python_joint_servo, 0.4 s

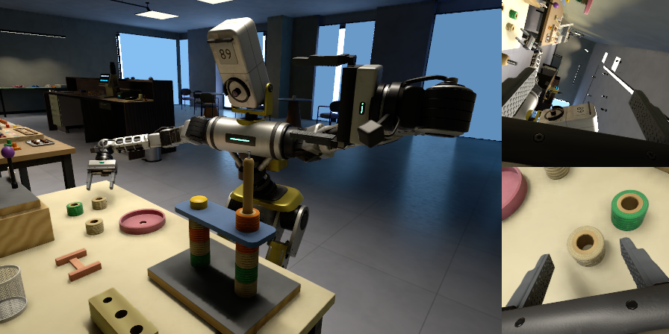R joints 121 120 -119 65 -53 86 -96, 231 -615 79, 58 50 -64, 66 -75 0, 78. L joints -55 129 51 38 26 108 -161, 479 343 499, -1 -100 2, 14 2 99, 110. Torso joints 279. Base. Camera 972 534 533, -83 -47 -28, -50 87 2
right.servo_j([2.119, 2.092, -2.081, 1.140, -0.927, 1.497, -1.683])
right.gripper.move(0.078)
left.servo_j([-0.957, 2.247, 0.890, 0.671, 0.449, 1.890, -2.808])
left.gripper.move(0.110)
torso.move(0.279)
base.move(0.000, 0.000, 0.000)

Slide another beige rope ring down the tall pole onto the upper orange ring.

right.servo_j([2.138, 2.095, -2.130, 1.153, -0.923, 1.460, -1.691])
